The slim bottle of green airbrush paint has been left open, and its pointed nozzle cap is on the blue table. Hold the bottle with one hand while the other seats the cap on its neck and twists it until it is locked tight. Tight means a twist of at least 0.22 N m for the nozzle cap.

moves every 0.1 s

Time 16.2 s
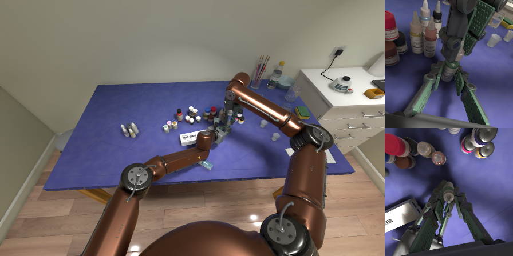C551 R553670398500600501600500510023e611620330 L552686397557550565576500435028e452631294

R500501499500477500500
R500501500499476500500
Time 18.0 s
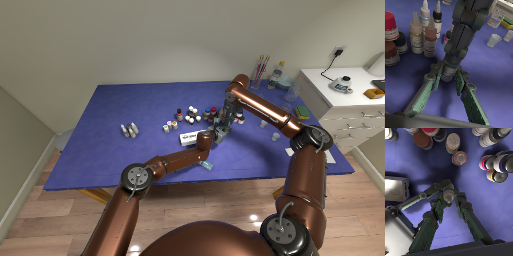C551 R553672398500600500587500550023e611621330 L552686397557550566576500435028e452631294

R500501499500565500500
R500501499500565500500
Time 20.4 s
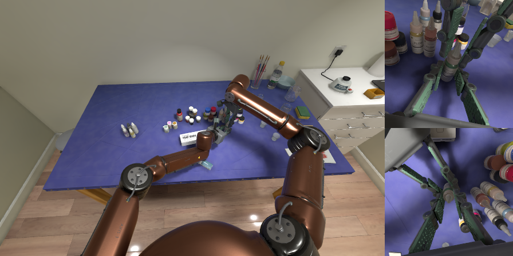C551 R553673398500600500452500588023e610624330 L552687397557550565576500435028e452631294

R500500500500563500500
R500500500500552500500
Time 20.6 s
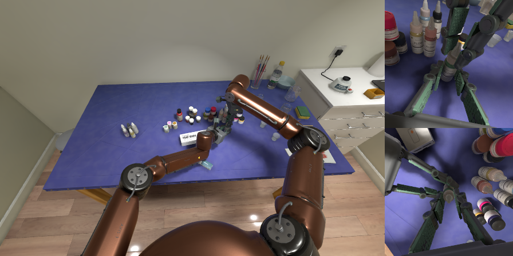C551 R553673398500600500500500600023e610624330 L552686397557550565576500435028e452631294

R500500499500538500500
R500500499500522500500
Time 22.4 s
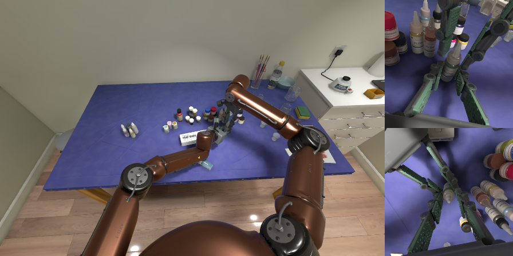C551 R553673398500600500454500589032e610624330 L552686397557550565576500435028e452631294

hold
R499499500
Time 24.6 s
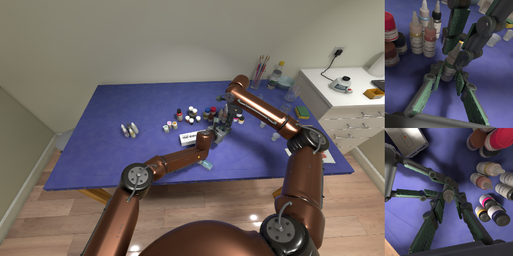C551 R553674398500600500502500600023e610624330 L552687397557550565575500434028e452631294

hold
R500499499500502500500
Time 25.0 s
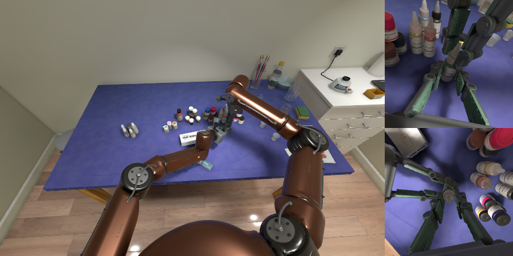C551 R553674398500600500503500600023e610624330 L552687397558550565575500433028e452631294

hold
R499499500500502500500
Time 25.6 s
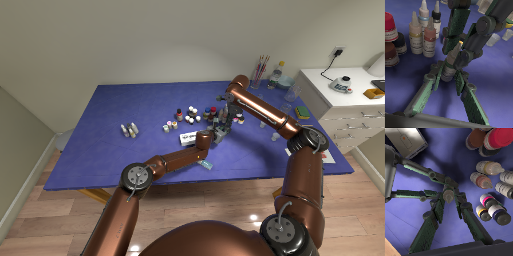C551 R553674398500600500504500600023e610624330 L552687397558550564574500433028e452630294

hold
hold
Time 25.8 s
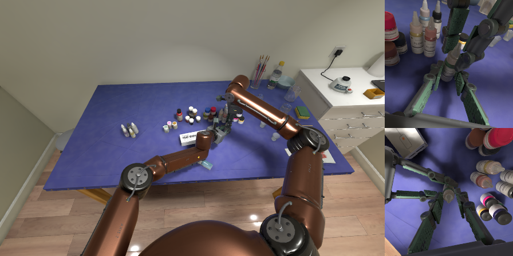C551 R553674398500600500506500600035e610624330 L552687397557550565575500434028e452631294

hold
hold
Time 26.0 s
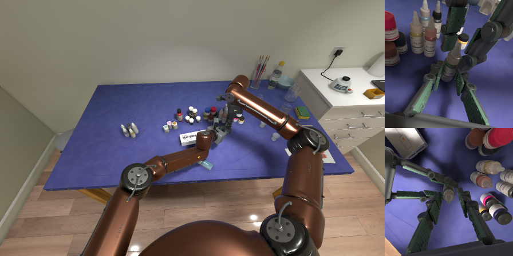C551 R553674398500600500506500600040e610624330 L552687397557550565575500434028e452631294

R500498500 L500499500500500500524
R500493500
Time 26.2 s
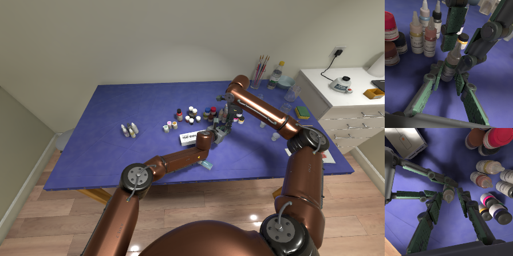C551 R553674398500600500506500600040e610624330 L552687397557550565575500434028e452631294

R500486500
R499475499e499486502
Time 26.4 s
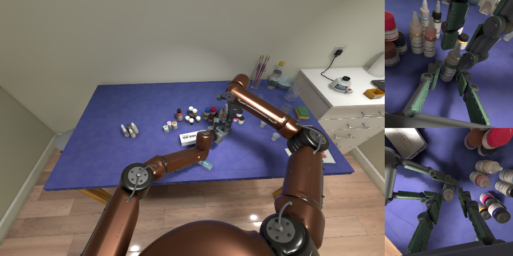C551 R553672398500600500506500600040e610624331 L552687397557550565575500434040e452631294

R499465499e500474502 L499499498
R499457500e500463502 L496496495
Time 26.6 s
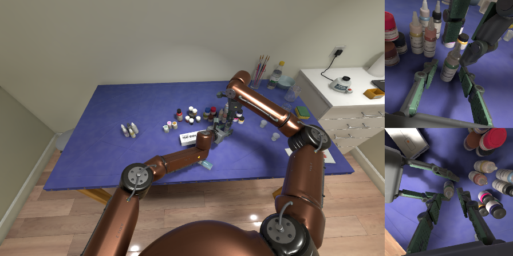C552 R553666398500600500506500600040e610620331 L552687397557550565575500434052e452631294

R500454499e499464501 L491492490
R500459499e498470501 L482485482
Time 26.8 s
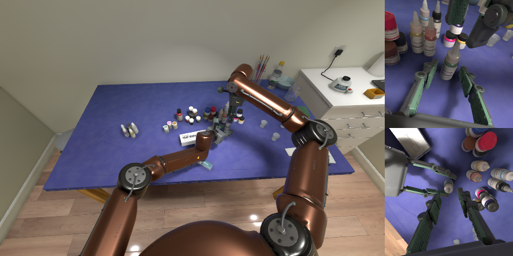C551 R553658398500600500506500600040e610613331 L551686395557550565575500434052e449630294

R500467499e498474500 L476479474
R500481499 L472476469
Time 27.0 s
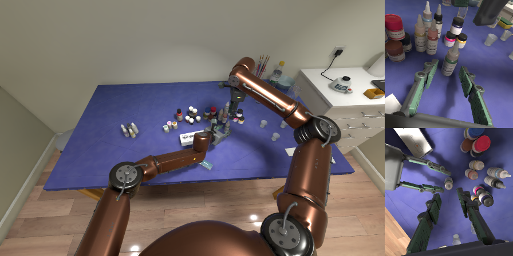C551 R553652398500600500506500600040e609608331 L547682391557550565575500434052e441628294

R499491500 L473476469
L479481475
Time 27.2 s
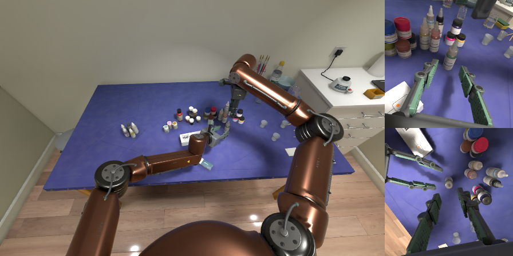C551 R553650398500600500506500600040e609606331 L542678386557550566575500434052e433626294

L486487483
L493494492
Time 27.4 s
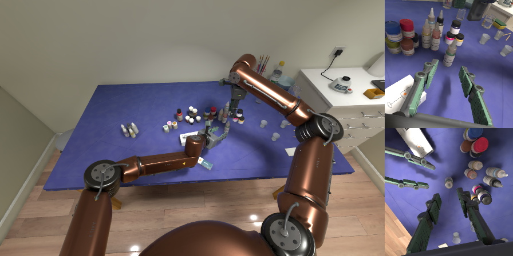C551 R553650398500600500506500600040e609606331 L539675382557550565575500434052e428624293

L497497497
hold
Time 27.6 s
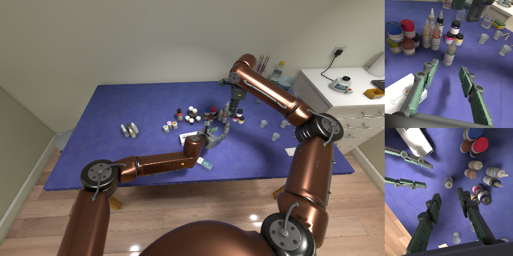C551 R553650398500600500506500600040e609606331 L539675381557550565575500434052e427623293

hold
hold
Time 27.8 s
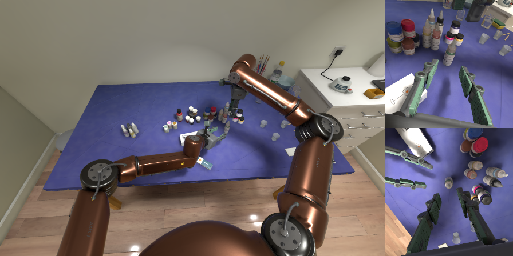C551 R553650398500600500506500600040e609606331 L538675381557550565575500434052e426623293

hold
hold
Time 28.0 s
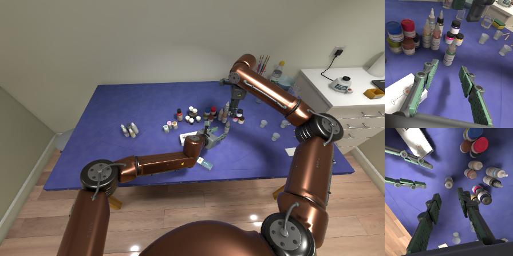C551 R553650398500600500506500600040e609606331 L538675381557550565575500434052e427623293

hold
hold
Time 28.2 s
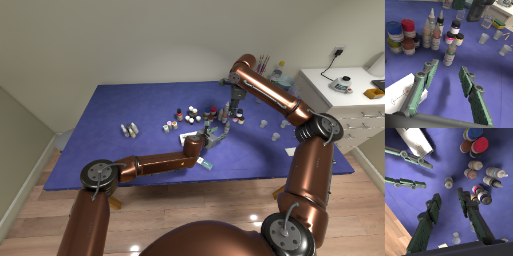C551 R553650398500600500506500600040e609606331 L538675381557550565575500434052e426623293

hold
hold
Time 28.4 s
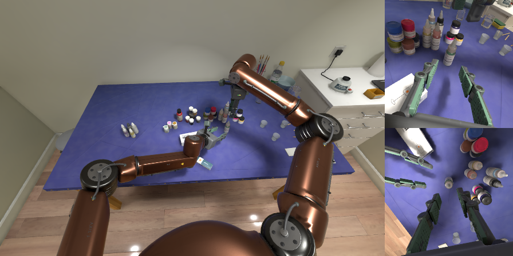C551 R553650398500600500506500600040e609606331 L538675381557550565575500434052e427623293

done
